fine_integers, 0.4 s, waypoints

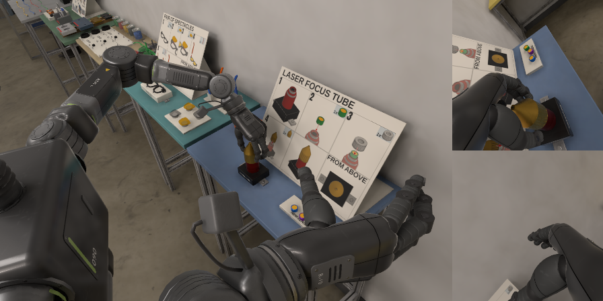R 469 -211 472, 59 79 -18, 80 -59 6, 96, tips 15 -12 123, 21 106 124, 4 106 125, -13 107 122, -28 104 102. L 475 283 96, -1 1 -100, -46 89 1, 51, tips 14 -14 125, 24 -79 126, 6 -80 126, -10 -41 66, -22 -39 60. Base. Camera 297 -415 756, 11 74 -66, 95 -27 -14
46887,-21082,47217,-18219,-9761,-15700,9600,1497,-1203,12307,2110,10565,12424,396,10633,12532,-1253,10669,12162,-2814,10436,10222,47531,28273,9631,7469,-30487,-184,5052,1449,-1378,12477,2378,-7873,12554,590,-7986,12569,-1004,-4060,6589,-2162,-3884,5992,0,0,0

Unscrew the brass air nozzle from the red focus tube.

46942,-21073,47198,-18207,-9753,-15702,9600,1492,-1200,12307,2113,10562,12425,393,10631,12533,-1256,10666,12164,-2816,10434,10224,47637,28211,9642,-5291,-30980,-40,5081,1388,-1305,12476,2378,-7889,12556,589,-7991,12565,-1009,-4075,6522,-2139,-3878,5995,3,5,2
